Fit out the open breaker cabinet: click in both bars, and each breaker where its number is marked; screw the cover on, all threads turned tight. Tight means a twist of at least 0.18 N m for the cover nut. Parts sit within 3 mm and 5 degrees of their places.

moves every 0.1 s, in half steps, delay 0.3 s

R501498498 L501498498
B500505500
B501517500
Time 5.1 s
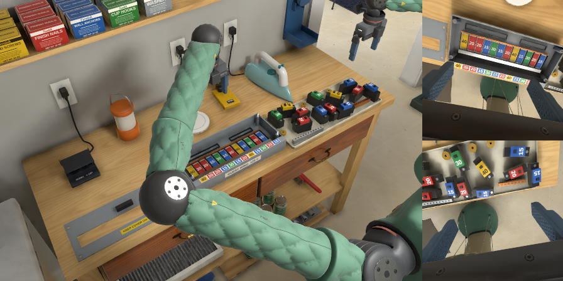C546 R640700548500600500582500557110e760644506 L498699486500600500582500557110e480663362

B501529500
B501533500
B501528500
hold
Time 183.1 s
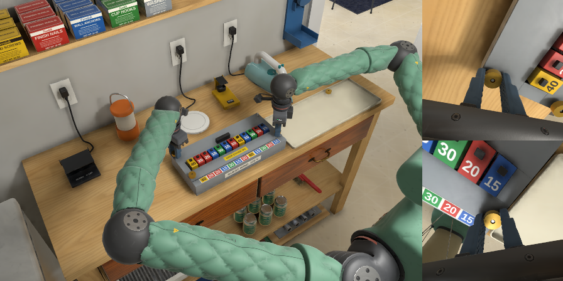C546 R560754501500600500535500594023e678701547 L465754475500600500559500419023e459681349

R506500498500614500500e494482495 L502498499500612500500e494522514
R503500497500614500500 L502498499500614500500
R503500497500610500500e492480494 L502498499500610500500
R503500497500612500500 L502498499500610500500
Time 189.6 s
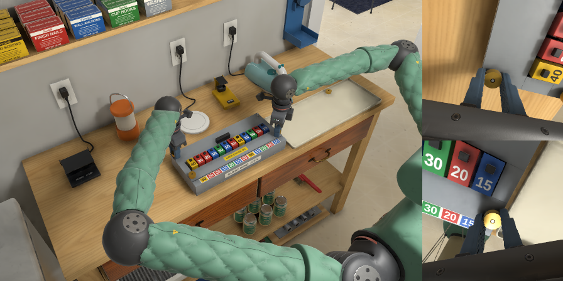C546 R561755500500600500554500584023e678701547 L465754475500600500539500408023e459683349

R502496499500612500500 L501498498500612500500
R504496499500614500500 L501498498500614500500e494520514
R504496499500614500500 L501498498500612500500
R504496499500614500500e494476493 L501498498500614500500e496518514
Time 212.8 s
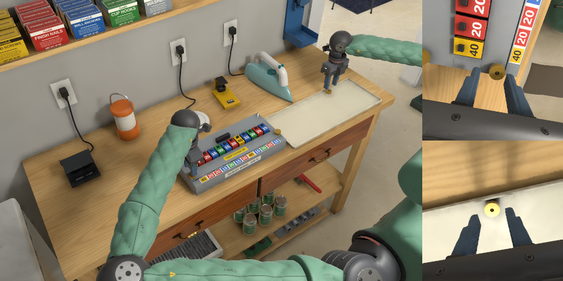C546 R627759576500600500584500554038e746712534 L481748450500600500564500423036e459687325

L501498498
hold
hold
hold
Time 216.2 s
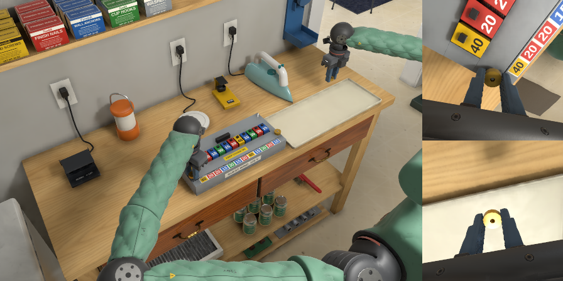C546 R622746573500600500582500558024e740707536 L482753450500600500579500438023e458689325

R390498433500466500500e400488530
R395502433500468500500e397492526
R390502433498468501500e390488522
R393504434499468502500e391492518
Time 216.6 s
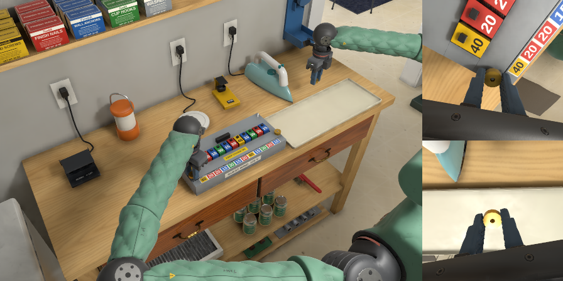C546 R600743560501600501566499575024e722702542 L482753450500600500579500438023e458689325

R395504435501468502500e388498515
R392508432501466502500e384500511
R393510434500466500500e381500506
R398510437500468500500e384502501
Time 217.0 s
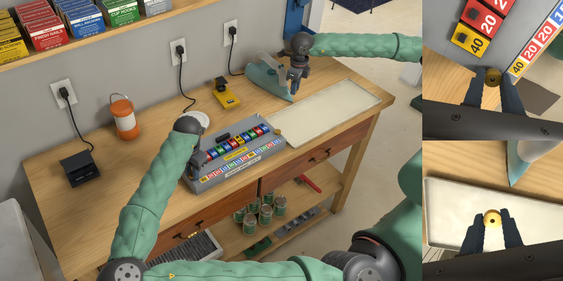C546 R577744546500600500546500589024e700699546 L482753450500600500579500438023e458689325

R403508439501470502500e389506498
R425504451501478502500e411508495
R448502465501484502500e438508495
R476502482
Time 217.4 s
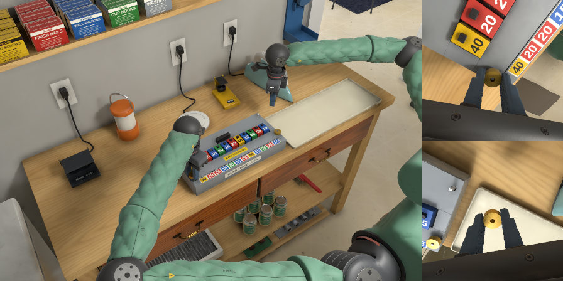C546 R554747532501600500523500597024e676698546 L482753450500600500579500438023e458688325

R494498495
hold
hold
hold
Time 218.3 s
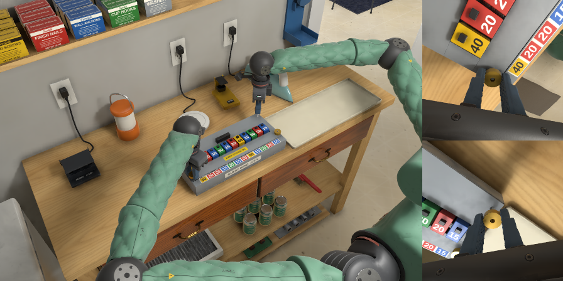C546 R544748526500600500513500599024e669699545 L482753450500600500579500438023e458688325

R502508499
R502510499
R502508499
R502508499
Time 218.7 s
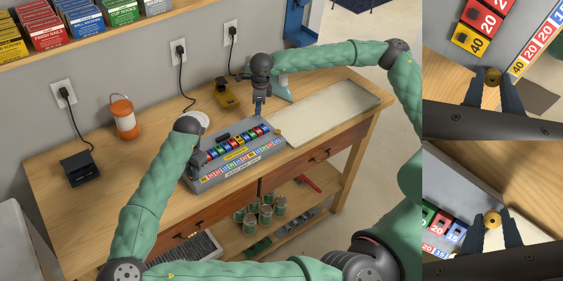C546 R544750526500600500513500599024e669700546 L482753450500600500579500438023e458688325

R502512499
R502518499
R504522501
R502496501 L502498499
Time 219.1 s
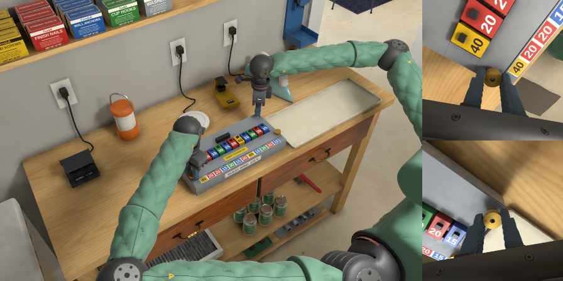C546 R544751526500600501513499599024e669700546 L482753450500600500579500438023e458688325

hold
R503482497 L502498499
hold
R504496499500500500504
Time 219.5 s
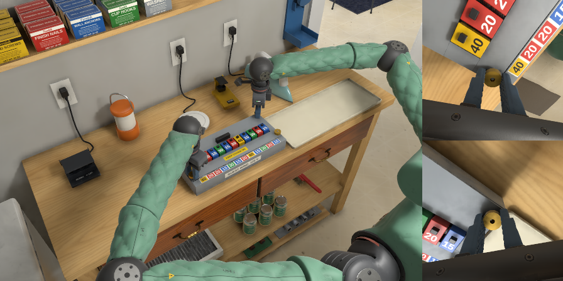C546 R543752526500600500513500599023e669701546 L482753450500600500579500438023e458689325

hold
R502496499499500504500
R504494501501500516500
R505492503503500524500
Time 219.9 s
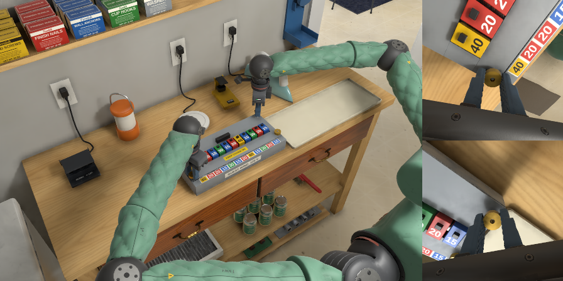C546 R544751526500600500513500599023e669701546 L482753450500600500579500438023e458688325

R506498500501500518500
R504504499500500508500
R502508499
R502508499
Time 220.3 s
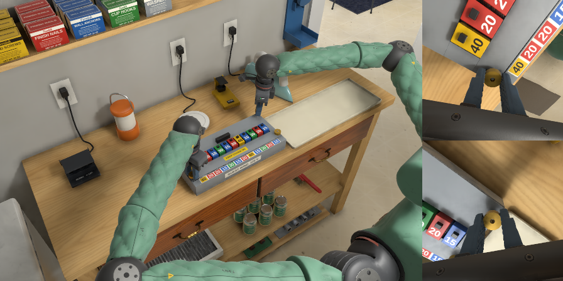C546 R544750526488599501513500599023e675703547 L482753450500600500579500438023e458688325

R502510499
R502514499
R502518499
R502498499500500500500
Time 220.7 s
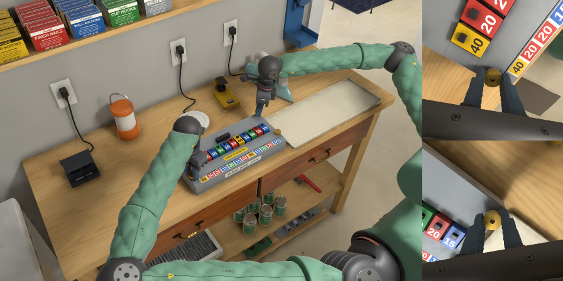C546 R544751526486599502513500599023e676704547 L482753450500600500579500438023e458688325

hold
hold
hold
hold
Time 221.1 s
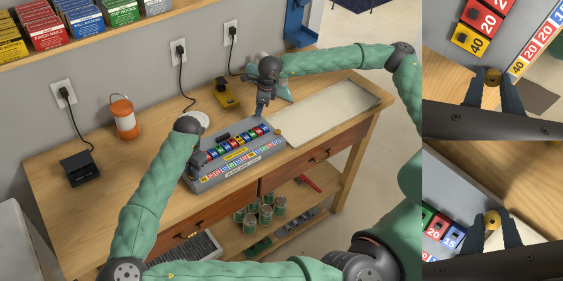C546 R544751526486599502513500599023e676704547 L482753450500600500579500438023e458688325

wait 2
R504498499499500498500
R502502499
R502506499
hold
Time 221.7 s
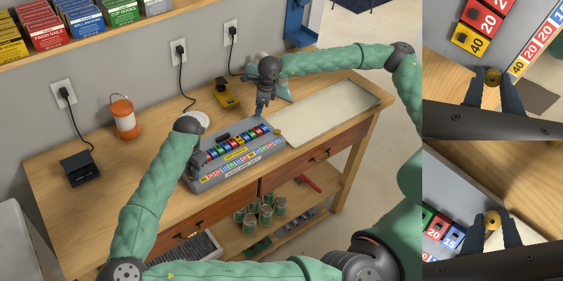C546 R544751526487599502513500599023e676704547 L482753450500600500579500438023e458688325

R502500501
R502500499
R502502499
R502504499
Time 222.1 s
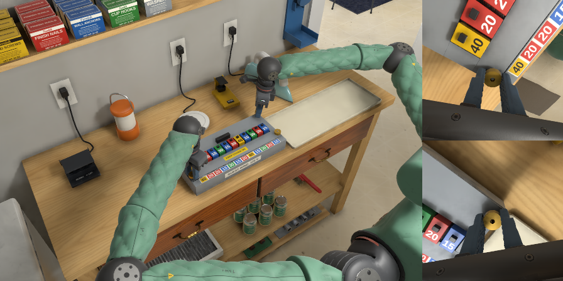C546 R544753526487599501513500599023e675705547 L482753450500600500579500438023e458688325

R502504499
R502504499
R502504499
R502504499
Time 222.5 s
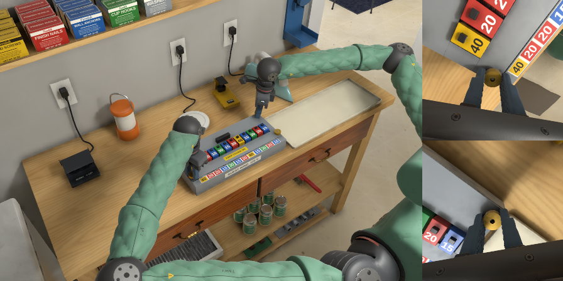C546 R543754526487599501513500599023e675705547 L482753450500600500579500438023e458688325

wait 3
R500504500
hold
R502504501
R504504499
hold
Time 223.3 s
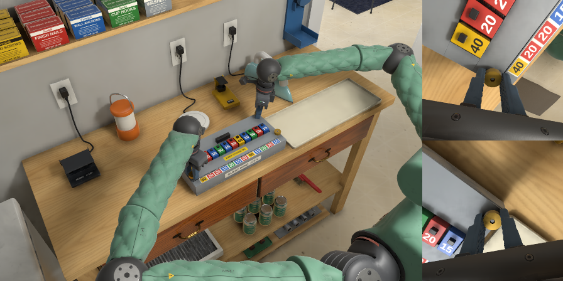C546 R544754526487599502513500599023e675706547 L482753450500600500579500438023e458688325

R501504498
hold
hold
R499504496
R498504499
R498504501
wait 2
R499502502
R501504504
hold
R503504503
R504504501
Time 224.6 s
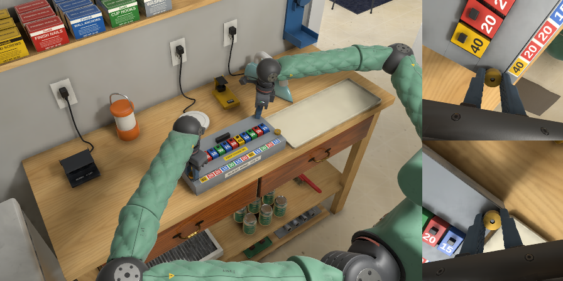C546 R544754526487599501513500599023e675706547 L482753450500600500579500438023e458688325

R506504498
R505504496
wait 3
R507504494
hold
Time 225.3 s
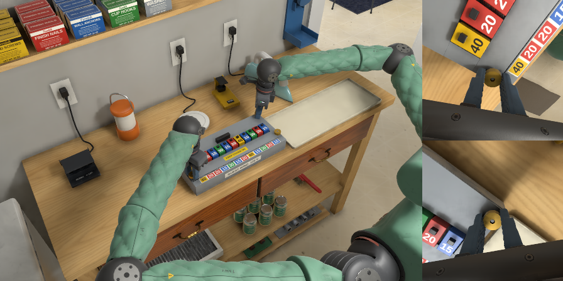C546 R544754526487599502513500599023e675706547 L482753450500600500579500438023e458688325

R508506491
R504496499500500500500 L504496499
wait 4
R504496499500500500512
hold
hold
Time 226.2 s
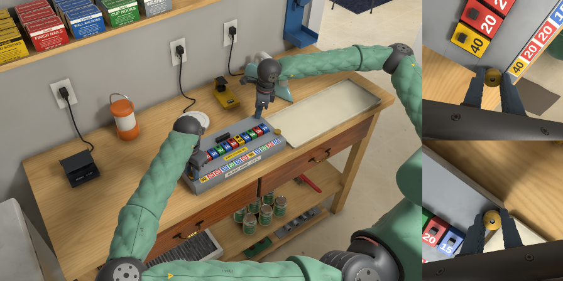C546 R544754526487599502513500599023e676706547 L482753450500600500579500438023e458688325

hold
hold
R502496499500500492500
R504494499495500476480
R501492498495500476500
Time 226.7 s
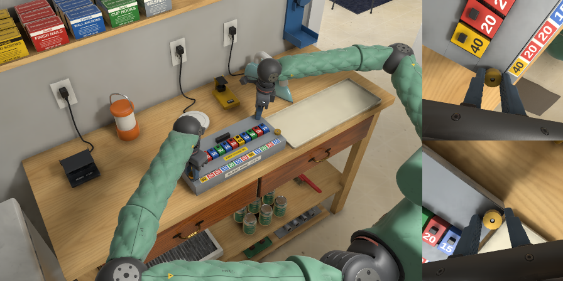C546 R544754526487599502513500599035e676706547 L482753450500600500579500438023e458688325

R501494498498500488500
hold
hold
hold
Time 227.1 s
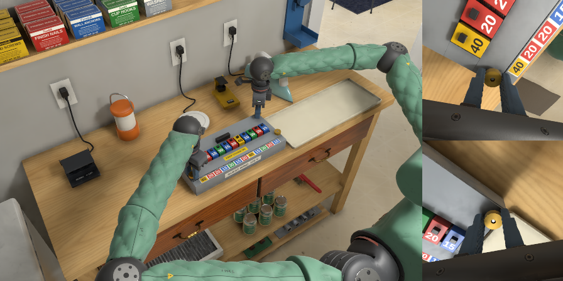C546 R543754526500600500513500599023e669703546 L482753450500600500579500438023e458688325

R506496498500544500500 L504498499500546500500
R504498499500590500500e489490497 L504498499500590500500e494512514
R504498499499610498500 L504498499500608500500
R503498497500612500500 L504498499500612500500e494514514
R503498497500612500500e490484495 L504498499500612500500
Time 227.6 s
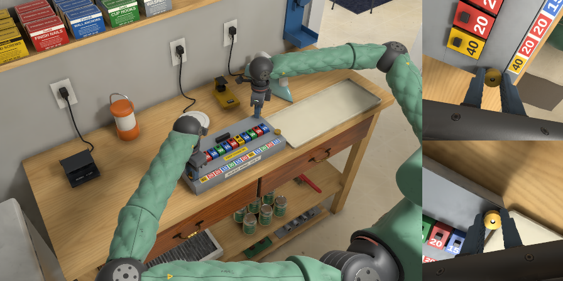C546 R543754526500600500543500590023e669702546 L482753449500600500556500417023e458690325

R503498497500610500500 L504498499500610500500
R503498497500612500500 L504498499500612500500e494514516
R503498497500610500500 L504498499500610500500
R503498497500612500500e488484495 L504498499500612500500e496508514
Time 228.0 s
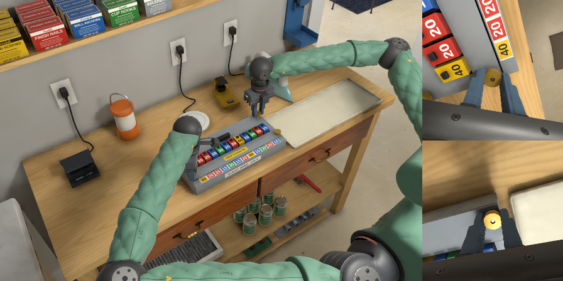C546 R544754526500600500596500530023e670697545 L482753449500600500477500403023e457693325

R503498495500608500500 L504498499500610500500
R501498496500610500500e488482493 L504498499500612500500e496510514
R501498496498612501500 L504498499500610500500
R501498496500612500500e488482493 L504498499500612500500e496510514
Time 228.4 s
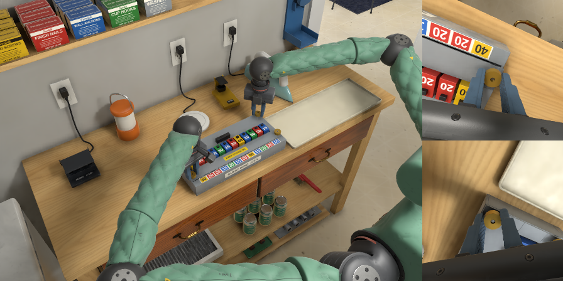C546 R544754526500600500587500452023e670693544 L482753449500600500414500449023e457695325

R501498498500610500500 L504498501500612500500
R499498498501610502500e487480491 L504498501500610500500e496508514
R499498498501610502500 L504498499500610500500
R499498498501610502500 L504498499500610500500e496512514
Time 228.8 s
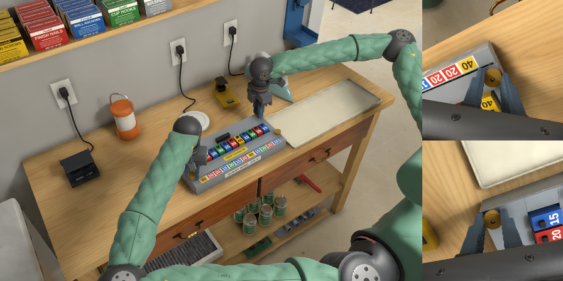C546 R544754526501600500524500403023e669687542 L482753449500600500404500529023e456697326

R499498498501612502500 L504498499500610500500
R499498498501610502500e486474488 L504498499500610500500e496508514
R500498500501608502500 L504498499500610500500
R500498500501608502500 L504498499500610500500e498506513
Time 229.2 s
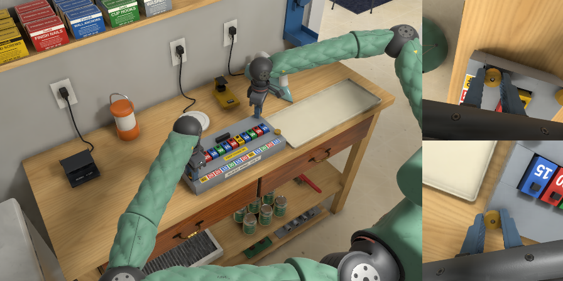C546 R544754526501600500446500416023e669682540 L482753449500600500455500589023e455700326

R500498500500610500500 L504498499500608500500
R500498500502610499500e480468483 L504498499500610500500
R500498500502612501500 L504498499500612500500
R502498501502610499500 L504498499500610500500e497506511
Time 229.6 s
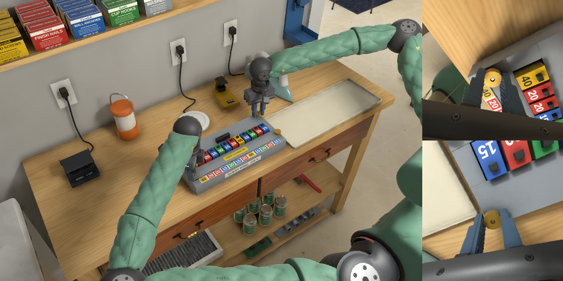C546 R544754526501600499402500481023e668675537 L482753449500600500533500594023e455701326

R502498501500612500500 L504498499500612500500
R502498501500610500510e477468480 L504498499500610500510
R502498501500576500508 L504498499500578500508
R502498499502534499500 L504498499500534500500
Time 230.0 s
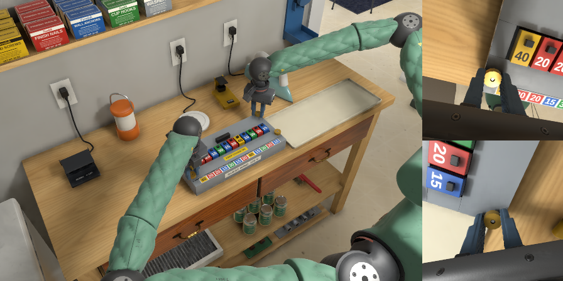C546 R544754526500600500419500559023e667666533 L482753450500600500592500540023e455703326

R504496499
R504496499500498500500
R504496501498466501500 L504496499500468500500
R504496499500422500500 L502496499500422500500e501492510
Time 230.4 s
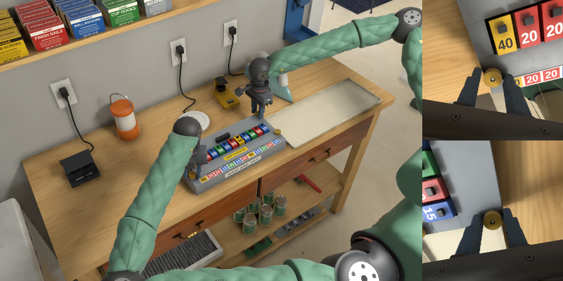C546 R543754526501600500445500583031e665662530 L482753449500600500600500506031e454704326

R504496499501396502500 L502496499500394500500
R504498499501390502500e497546524 L502496499500390500500e501490510
R502498501500388500500 L504496499500388500500
R502498499500390500500 L504496499500390500500
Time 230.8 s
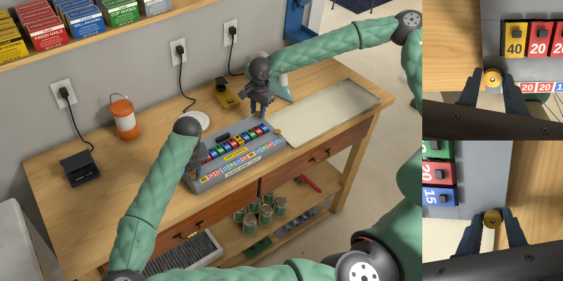C546 R544754526500600500413500549031e667668534 L482753449500600500586500550031e455703326

R502498499500390500500 L502498499500390500500e501490510
R504498499500388500500 L502496499500388500500
R504496499500390500500e492540515 L504494499500390500500
R504496499500386500500 L504496499500386500500
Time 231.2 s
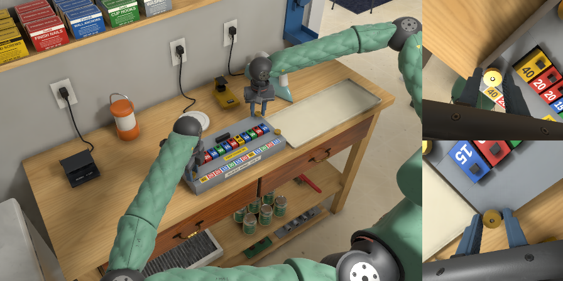C546 R544754526500600500405500468031e668676538 L482754449500600500521500598031e455701326

R502498499500388500500e489536512 L502496499500388500500e502490512
R502498499500388500500 L502498499500386500500
R502498499501390502500 L504496499500388500500e502488512
R504498499498388501500 L504496499500388500500
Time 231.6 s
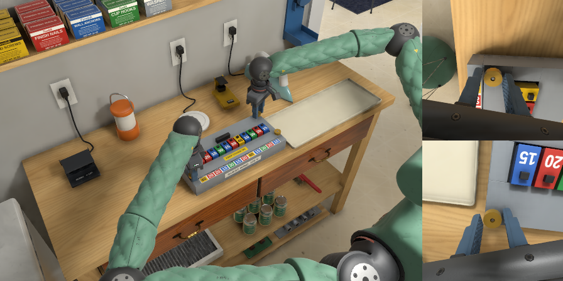C546 R544754526501600500459500409031e669683541 L482753449500600500442500582031e456699326

R504498499500388500500e490534509 L504496499500390500500e502488512
R502498499500386500500 L502498499498388501500
R502496499500386500500e488532508 L502496499500386500500
R502498501500390500500 L502498499500388500500
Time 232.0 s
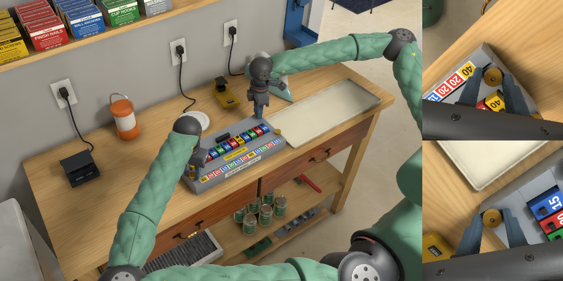C546 R544754526500600500538500408031e670689543 L482753449501600500401501514031e456697325

R504496499500388500500e490528507 L504496499500388500500e502488512
R503498497500388500500 L504496499498390501500
R502496499500390500500 L504496499499390502500e502486512
R502500499500388500500 L502498499501388502500
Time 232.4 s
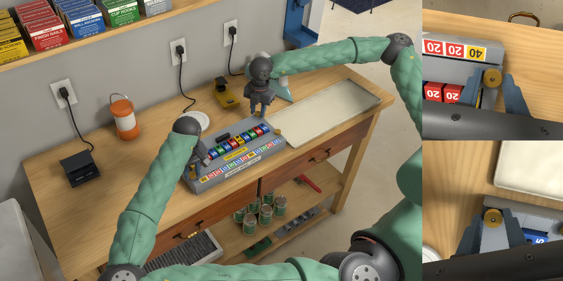C546 R544754526500600500594500467031e669694544 L482753449501600500423501436031e457695325

R502498499500386500500e488526503 L502496501500386500500e502486514
R504496499500388500500 L502496499500388500500
R504496499500388500500 L504494499500388500500e503484512
R504498499500390500500 L504498499500390500500
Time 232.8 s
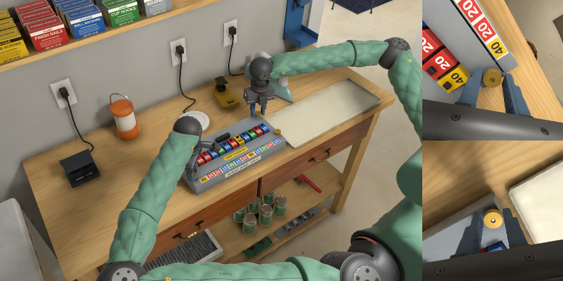C546 R544754526500600500589500546031e669699545 L482754449501600500495500400031e457692325

R502498499500390500500e486522502 L502496499500388500500e502484514
R502498499500408500484 L502498499500408500484
R502498499500454500500 L504496499500454500500
R504498499500486500500 L504496499
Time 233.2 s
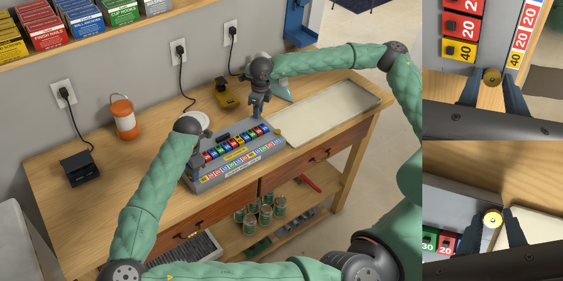C546 R544754526500600500525500597031e669703546 L482753449500600500571500429031e458689325

hold
hold
hold
hold
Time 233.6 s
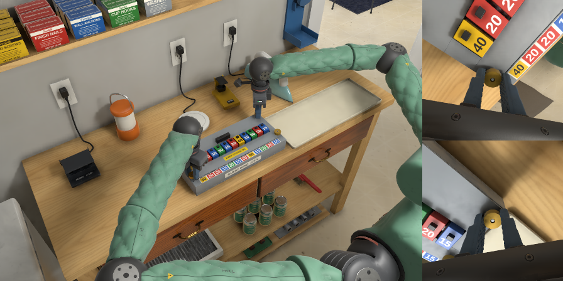C546 R544754526500600500505500600023e669704546 L482753450500600500583500445023e458688325

hold
R504496499 L506496500
hold
L506494500500500500500
hold
R504496499
R504496499500506500500 L506494500500504500500
R504496499500542500500 L506494500500542500500
R504496499500584500500e491490497 L506496500500584500500e496508514
R504496499500608500500 L506496500500608500500
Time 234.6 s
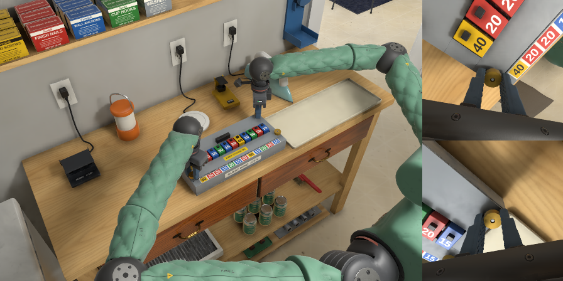C546 R544754526500600500506500600023e669704546 L482753450500600500583500444023e458688325

R504496499500610500500 L506496500500612500500
R504496499500612500500e488486495 L506496500500614500500e494512514
R504496499500612500500 L506496500500614500500
R504496499500612500500 L506496500500614500500e496508514
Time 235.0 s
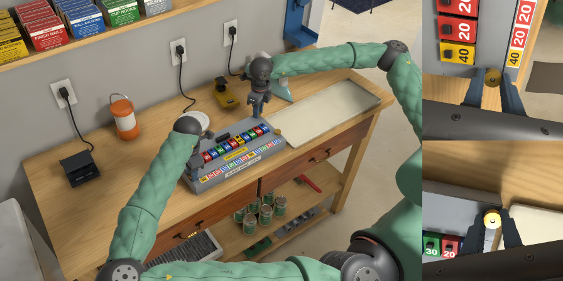C546 R544754526500600500569500572023e670701546 L482753449500600500528500404023e458691326

R504496499500612500500e490484495 L506496500500614500500
R504496499500612500500 L506496500500614500500
R504496499500612500500 L506496500500614500500
R504496499500612500500e488482493 L506496500499614498500e494512516
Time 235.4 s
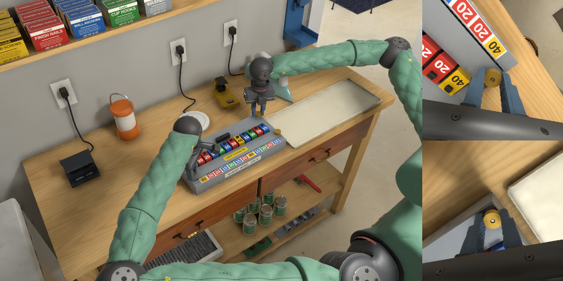C546 R544754526500600500600500498023e670696545 L482753449500600500448500415023e457693326

R504496499500612500500 L508496500499614498500
R502496499500610500500 L508496500500612500500e496510514
R502496499500614500500 L508496500500614500500e496510514
R502496499500614500500 L508496500499616498500e496510514
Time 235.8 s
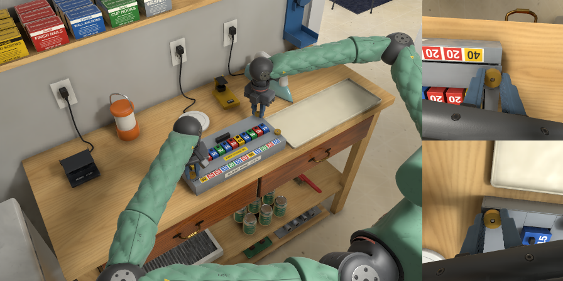C546 R544754526500600500566500425023e670691544 L482753449500600500402500480023e456696326

R502496499500610500500e485478490 L508496500499612498500e496510514
R502496499500612500500 L508496500499612498500e495512512
R502496499500612500500 L508496500499612498500e495512512
R502496499500612500500 L508496500499616498500e496512514
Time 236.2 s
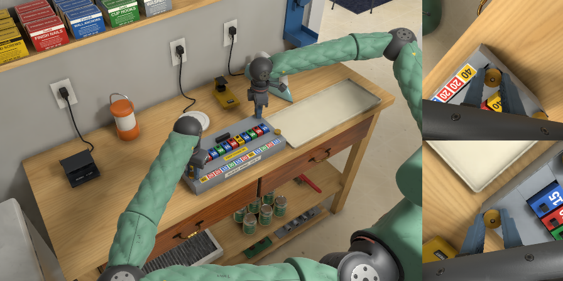C546 R544754526500600500489500401023e670685542 L482753449499600500419500559023e456698326

R502496499500610500500 L508496500499614498500e496512514
R502496499500614500500 L508496500499616498500e496510514
R502496499500612500500 L508496500500614500500e496512516
R502496501500612500500 L508496500500614500500e496512516
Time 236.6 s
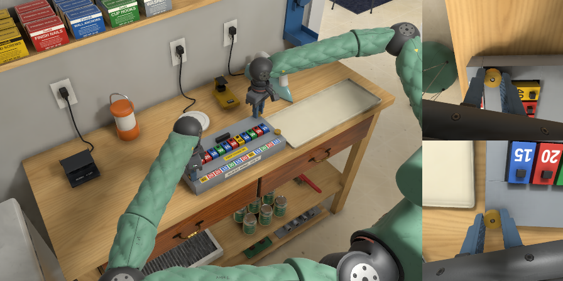C546 R544754526500600500420500440023e669679539 L482753449499600500488500599023e455700326

R504496501500614500500 L508496500498614499500e496510514
R504496501500612500500 L508496500498612499500e496508516
R504496499500612500500 L506496500500614500500e497508511
R504496499500612500510 L506496500500614500510
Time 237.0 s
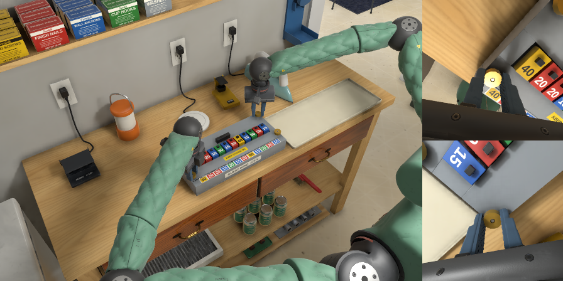C546 R544754526500600500402500519023e668671536 L482754450499600500565500576023e455702326

R504496499500584500508 L506496498498586501508
R504496499500540500500 L506496500500542500500
L506496500500512500500
hold
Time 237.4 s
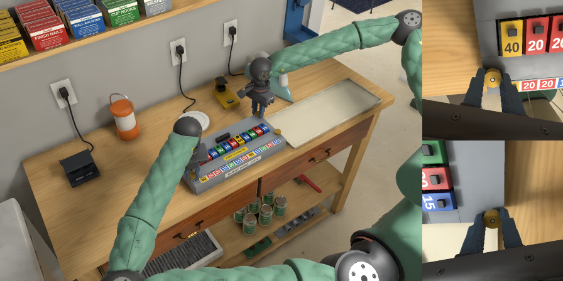C546 R544754526500600500441500580033e667664532 L482754449500600500599500511032e454704326

R502498499500470500500 L502500499500470500500
R502498499500426500500e490534515 L502502499500426500500e499494511
R502498499500398500500 L502502499500398500500
R504496501500388500500 L504498499500390500500e501490510
